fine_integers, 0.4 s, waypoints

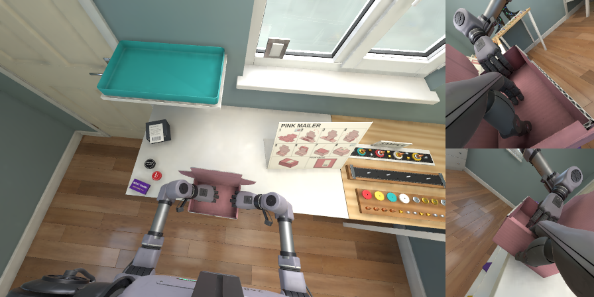R 245 -80 801, 0 9 -100, -1 100 9, 4, tips 15 52 122, 23 71 124, 5 71 124, -13 71 121, -33 72 109. L 255 91 798, 2 -1 -100, 0 100 -1, 43, tips 15 -17 125, 23 -76 126, 5 -74 125, -13 -74 121, -34 -75 109. Base. Head 7 69. Camera 216 6 1644, 36 4 -93, 12 -99 0
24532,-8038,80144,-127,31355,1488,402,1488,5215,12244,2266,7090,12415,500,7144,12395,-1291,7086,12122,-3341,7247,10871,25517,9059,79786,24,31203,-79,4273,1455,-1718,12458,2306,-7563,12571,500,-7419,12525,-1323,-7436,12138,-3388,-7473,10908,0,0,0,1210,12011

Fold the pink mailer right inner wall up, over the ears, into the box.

24511,-7830,80145,9,31355,1619,0,2012,7797,10902,2182,5663,12041,500,6584,12204,-1302,6709,12042,-3387,6976,10920,25132,9187,83241,174,31227,-43,4117,1546,-1875,12470,2305,-7453,12568,500,-7477,12487,-1324,-7482,12118,-3377,-7492,10908,-3,8,0,1215,12011
